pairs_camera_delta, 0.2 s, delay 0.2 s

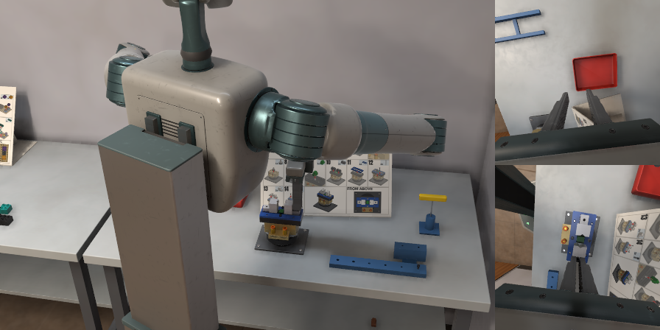R 147 117 1773, 4 85 52, 21 -52 83, 7. L -40 31 1954, 4 85 52, 23 -51 83, 42. Base. Camera 2019, -4 -85 -52

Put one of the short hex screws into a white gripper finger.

R: position x=+0 y=+3 z=+2 grip=-7 | L: position x=+0 y=+0 z=+0 rotation rx=+0.0 ry=+0.0 rz=+0.1 | base forward=+0 left=+0 turn_left=+0.0
